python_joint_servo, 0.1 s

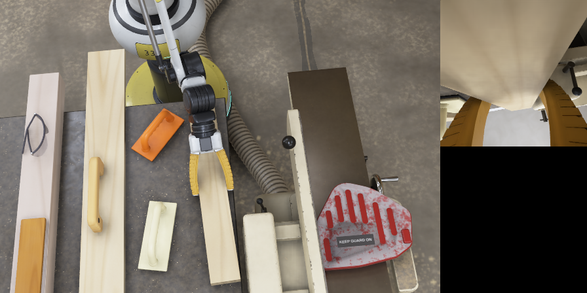R joints -16 42 154 -15 39 19, 721 153 883, 79 5 -61, -7 100 0, 76. Torso joints 78. Camera 1313 209 2349, -44 -2 -90, 7 100 -5
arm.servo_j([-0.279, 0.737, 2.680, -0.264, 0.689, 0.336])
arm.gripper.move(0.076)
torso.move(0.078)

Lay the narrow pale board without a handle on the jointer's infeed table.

arm.servo_j([-0.276, 0.656, 2.625, -0.260, 0.689, 0.331])
arm.gripper.move(0.066)
